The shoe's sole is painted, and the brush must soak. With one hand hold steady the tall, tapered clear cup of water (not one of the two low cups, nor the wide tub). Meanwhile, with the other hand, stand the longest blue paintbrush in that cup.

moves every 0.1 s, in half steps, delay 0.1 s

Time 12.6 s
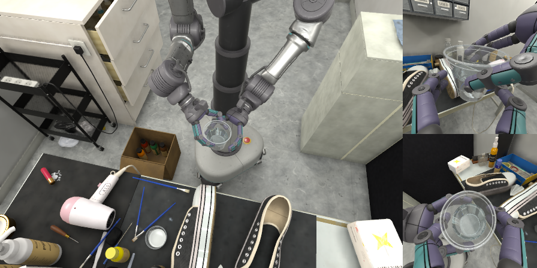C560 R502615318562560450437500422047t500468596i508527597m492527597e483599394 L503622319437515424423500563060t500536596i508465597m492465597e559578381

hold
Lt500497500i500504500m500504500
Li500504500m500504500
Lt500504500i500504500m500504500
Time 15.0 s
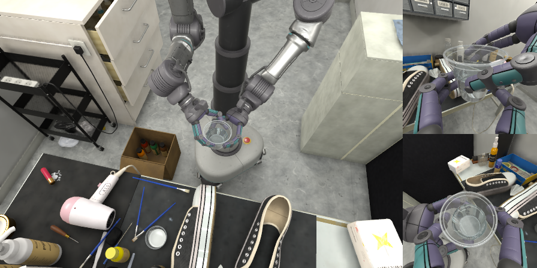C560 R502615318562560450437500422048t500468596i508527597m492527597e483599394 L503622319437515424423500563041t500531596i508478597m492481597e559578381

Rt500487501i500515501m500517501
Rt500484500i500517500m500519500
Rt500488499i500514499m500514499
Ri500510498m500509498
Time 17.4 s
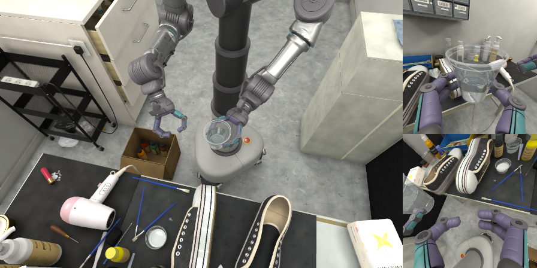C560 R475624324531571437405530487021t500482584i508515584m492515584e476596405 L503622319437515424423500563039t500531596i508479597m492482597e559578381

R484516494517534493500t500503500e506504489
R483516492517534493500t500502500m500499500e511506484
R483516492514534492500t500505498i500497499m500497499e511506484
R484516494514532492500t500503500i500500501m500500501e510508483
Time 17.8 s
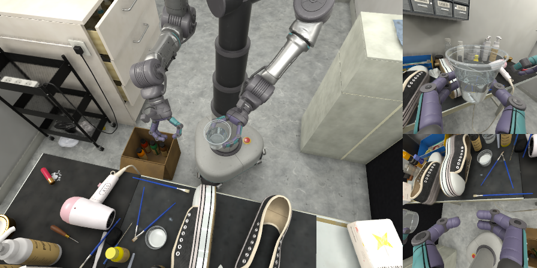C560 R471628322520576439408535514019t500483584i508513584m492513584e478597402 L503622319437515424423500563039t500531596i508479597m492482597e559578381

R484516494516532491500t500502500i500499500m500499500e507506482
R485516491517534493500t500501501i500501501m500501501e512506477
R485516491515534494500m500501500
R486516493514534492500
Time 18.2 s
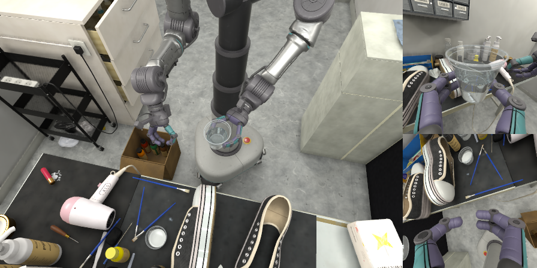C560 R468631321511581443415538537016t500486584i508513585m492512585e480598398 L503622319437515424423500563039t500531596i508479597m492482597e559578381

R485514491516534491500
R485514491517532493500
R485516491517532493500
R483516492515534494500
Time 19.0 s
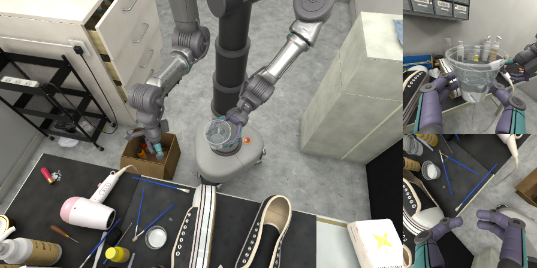C560 R461638317497592461450532580016t500486584i508513585m492513585e487600384 L503622319437515424423500563039t500531596i508479597m492482597e559578381

R483516490515532494500
R483516490515534494500e493500464
R484518489516534491500
R483518490516532491500
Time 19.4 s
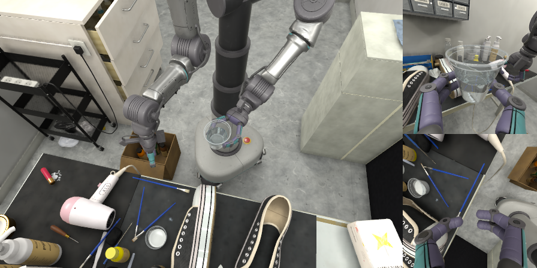C560 R457642315494596474476524594016t500486584i508513585m492513585e487600376 L503622319437515424423500563039t500531596i508479597m492482597e559578381

R482518488514532492500
R482518488515534494500
R482518488517534493500
R483518490514532492500
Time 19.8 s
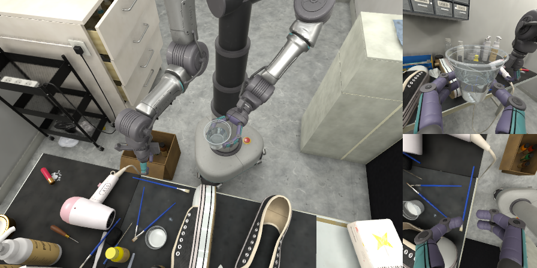C560 R453646313495599487501513599016t500486584i508513585m492513585e485599367 L503622319437515424423500563039t500531596i508479597m492482597e559578381

R483516490512528493500
R485514491511524495500
R489510494509520496500
R492506497507514497500
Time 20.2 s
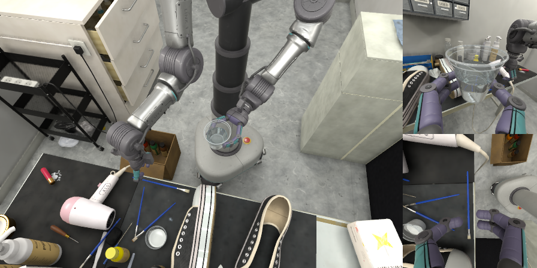C560 R450650311498600496521504598016t500486584i508513585m492513585e481596358 L503622319437515424423500563039t500531596i508479597m492482597e559578381

R497504497504508498500
hold
R500500500
hold
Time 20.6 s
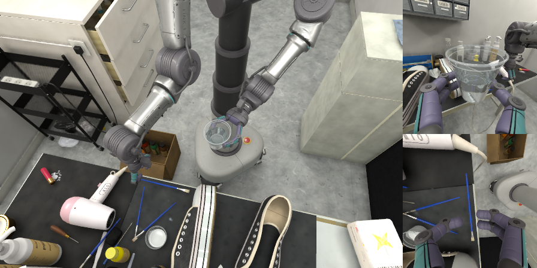C560 R449651310499600499526501596016t500486584i508513585m492513585e480595356 L503622319437515424423500563039t500531596i508479597m492482597e559578381

hold
R502520499
R505540496
R504552494498500501500
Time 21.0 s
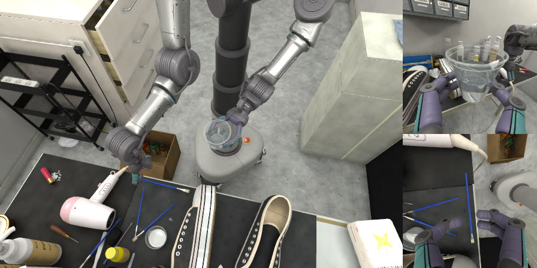C560 R450654310499600499526501597016t500486584i508513585m492513585e479595356 L503622319437515424423500563039t500531596i508479597m492482597e559578381

R504554494
R505544496
R504532498
R502526499
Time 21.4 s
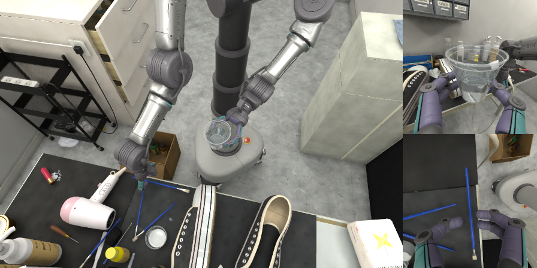C560 R450663309499600498526502597016t500486584i508513585m492513585e475593352 L503622319437515424423500563039t500531596i508479597m492482597e559578381

R500524500
R499520498
R500514500
hold
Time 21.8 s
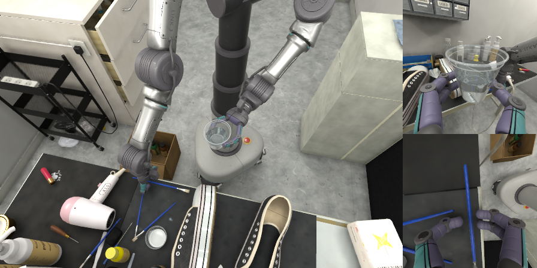C560 R451668309499600498526502597016t500486584i508513585m492513585e470590348 L503622319437515424423500563039t500531596i508479597m492482597e559578381

hold
hold
Rt500502500i500499501m500499501
Rt500505501i500496501m500496501
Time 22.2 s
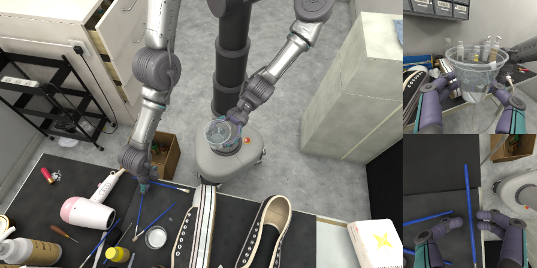C560 R451669309499600498526502597016t500486584i508513584m492513584e469589347 L503622319437515424423500563039t500531596i508479597m492482597e559578381

hold
Ri500496501m500496501
Rt500503500i500495500m500495500
Rt500503500i500495500
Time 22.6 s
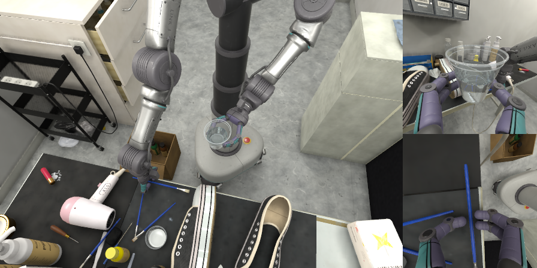C560 R451668309499600498526502597009t500490584i508511584m492511584e469589347 L503622319437514424423500563039t500531596i508479597m492482597e559578381

Rm500495500
Rt500503500i500496501m500496501
Rt500503500i500496501m500496501
Ri500496501m500496501
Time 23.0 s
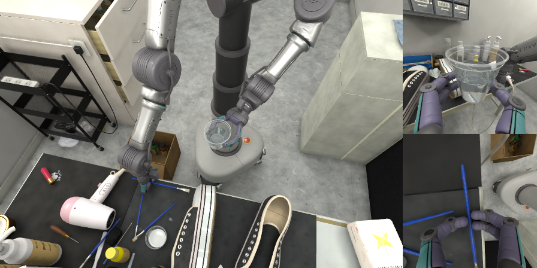C560 R451669308499600498526502597003t500493584i508507584m492507584e469589347 L503622319437515424423500563039t500531596i508479597m492482597e559578381

Rt500499500i500495500m500500501
Rt500500499i500499500m500499500
Rt500503498i500498499m500498499
Rt500504498
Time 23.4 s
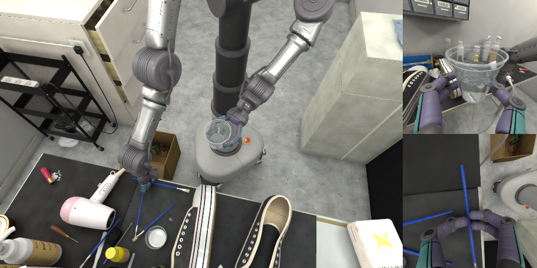C560 R451669309499600498526502597002t500492584i508505584m492506584e469589347 L503622319437514424423500563039t500531596i508479597m492482597e559578381

hold
hold
R500496500
R501488502
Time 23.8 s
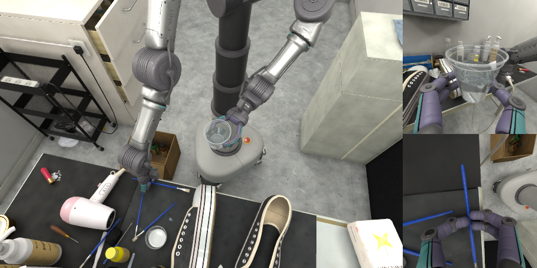C560 R451669309499600498526502597001t500494583i508505584m492506584e469589347 L503622319437515424423500563039t500531596i508479597m492482597e559578381

R501478502i500497499m500497499
R501468502497500499500
R499456503496496500500e530522533
R500446504494488502500e530522539
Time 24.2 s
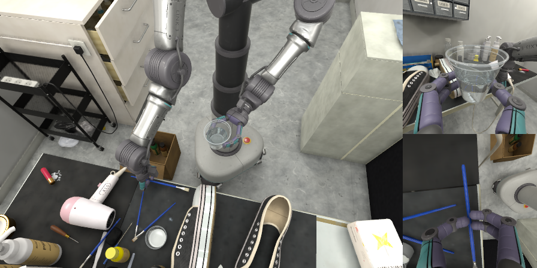C560 R451663309499600497526503597001t500494584i508505585m492506584e474593351 L503622319437515424423500563039t500531596i508479597m492482597e559578381

R501442506489478505500
R501444508483472507500
R500446509482468508500
R499448507480466509500
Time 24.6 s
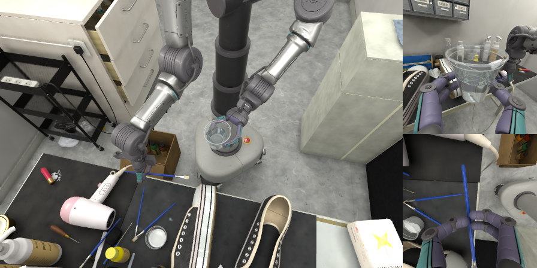C560 R451652310497599488509513599000t500494584i508505585m492506584e481597360 L503622319437515424423500563039t500531596i508479597m492482597e559578381

R501448506480466509500
R502450506482468508500
R502450506482468508500
R503450503482466508500e491506534
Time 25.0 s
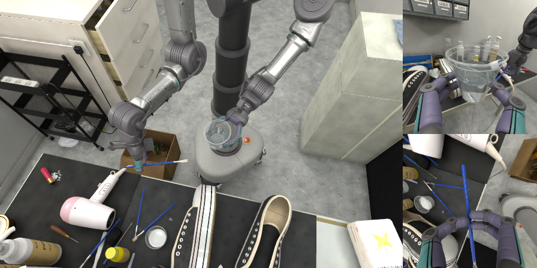C560 R451641311496596473484526595000t500494584i508505585m492505584e484599368 L503622319437515424423500563039t500531596i508479597m492482597e559578381

R503450501482466508500
R503452501482468508500
R506452499482466508500
R508454499482466508500
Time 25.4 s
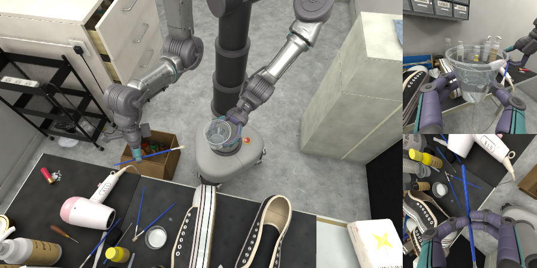C560 R452630311498591459459537584000t500494584i508505585m492506584e482600375 L503622319437515424423500563039t500531596i508479597m492482597e559578381

R510454498482468508500
R510454498481468506500
R512454497482466508500
R514454496482466508500
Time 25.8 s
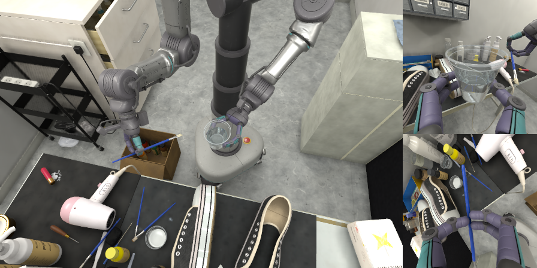C560 R454621311504586449441543568000t500494584i508505585m492506584e479601378 L503622319437515424423500563039t500531596i508479597m492482597e559578381

R515456495482466508500e478500514
R518456497479468507500
R520458496482468508500
R522458495482466508500
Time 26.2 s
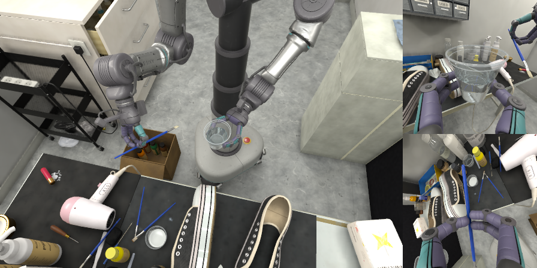C560 R458611310514577438422548542000t500494584i508505585m492506584e475601381 L503622319437515424423500563039t500531596i508479597m492482597e559578381

R525458493482466508500
R528460494481466506500
R530460494482468508500
R534462494482468508500
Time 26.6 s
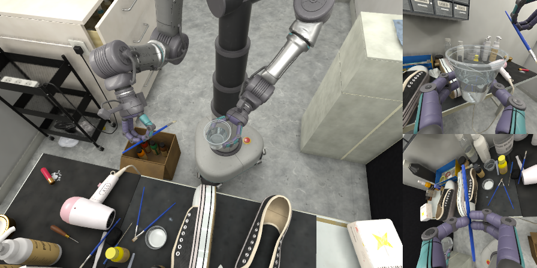C560 R464602308526570433413547514000t500494584i508505585m492506584e472600381 L503622319437515424423500563039t500531596i508479597m492482597e559578381

R539462494482466508500
R541464493482466508500
R545464494481466506500t500503499i500496498m500497498
R550466494481466506500
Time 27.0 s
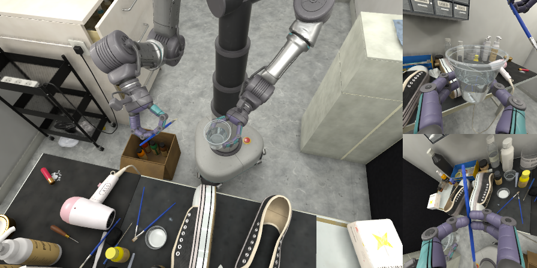C560 R472594307539562432410541486000t500494584i508505585m492505584e470600379 L503622319437515424423500563039t500531596i508479597m492482597e559578381

R557468495482468508500
R563468495482468508500e497498484
R572470495482466508500e500498480
R577472497482466508500e508500477
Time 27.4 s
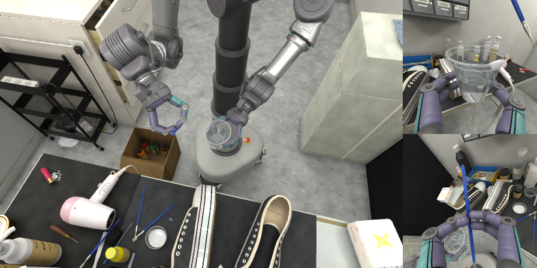C560 R485587305552556435415532459000t500493584i508505585m492505584e469599375 L503622319437515424423500563039t500531596i508479597m492482597e559578381

R580476498482468508500e513500475
R580478498483470505500e522500475
R569482498485476505500e557502475
R556486498489480505500e584500479
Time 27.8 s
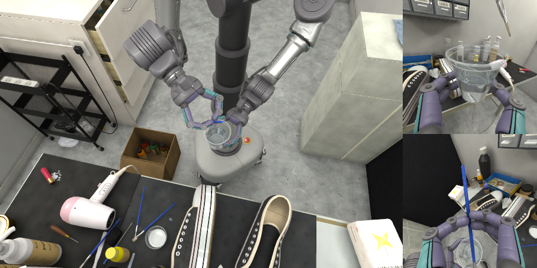C560 R502582305563551441425521437000t500493584i508505585m492505584e472599370 L503622319437515424423500563039t500531596i508479597m492482597e559578381

R541490500493486503500e574496485
R524494500496492502500e547494493
R509496500498496501500e522498495
R503498501
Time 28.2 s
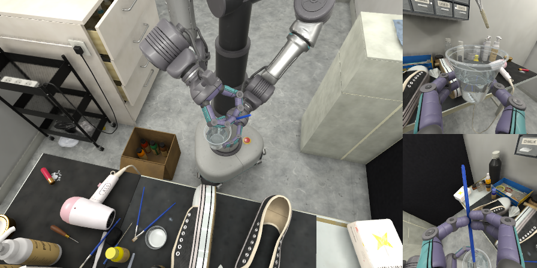C560 R509580305567549445431516430000t500493584i508505585m492505584e486599367 L503622319437515424423500563039t500531596i508479597m492482597e559578381

hold
hold
R498516501502502499500
R496534502503504497500
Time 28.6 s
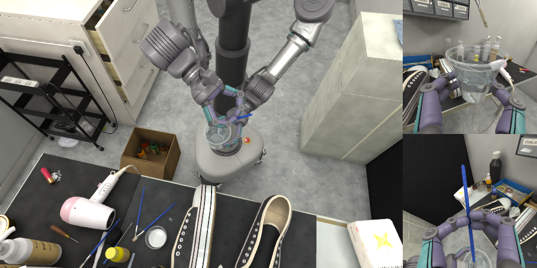C560 R510580305567549445431516430000t500493584i508505585m492505584e487599367 L503622319437515424423500563039t500531596i508479597m492482597e559578381

R497546503e514504538
R496550506502502499500e523502538
R496548506e517502534
R496544506
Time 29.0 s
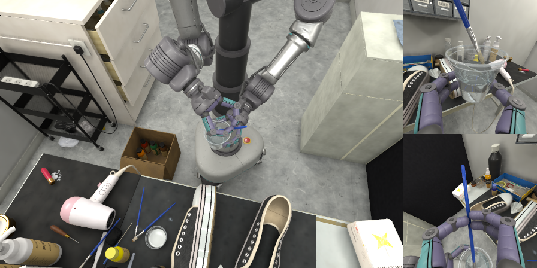C560 R509590306567549444430518431000t500493584i508505585m492505584e490600374 L503622319437515424423500563039t500531596i508479597m492482597e559578381

R498536505 Lt500491500i500506499m500506499
R500526504
R499518503
R499516503
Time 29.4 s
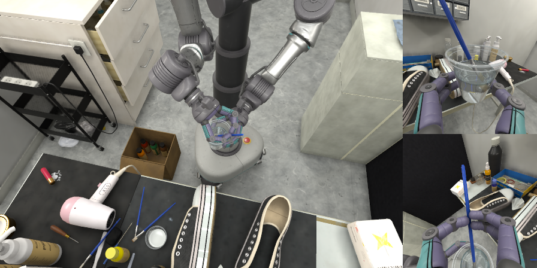C560 R508597306567549444430518431000t500493584i508505585m492505584e490600379 L503622319437515424423500563039t500531596i508479597m492482597e559578381

R499512503
R500508500t500504497m500498499
hold
hold
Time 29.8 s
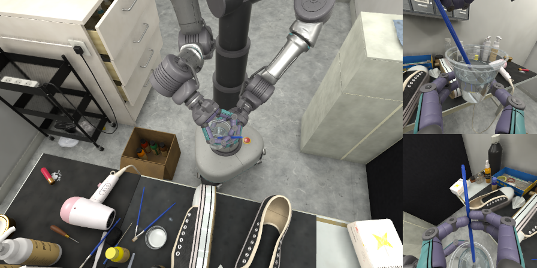C560 R508600307567549444430518431000t500493584i508505585m492505584e490600381 L503622319437515424423500563039t500530596i508479597m492482597e559578381

hold
Rt500502499i500498499m500499501
Rt500493508i500507508m500508509
Rt500477514i500525514m500525514
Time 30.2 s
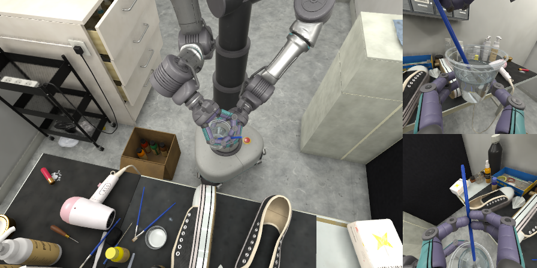C560 R508600307567549444430518431000t500493584i508505585m492505585e490600380 L503622319437515424423500563039t500530596i508479597m492482597e559578381

Rt500462512i500540512m500536512
Rt500464505i500538505m500534505
hold
Rt500489498m500512498
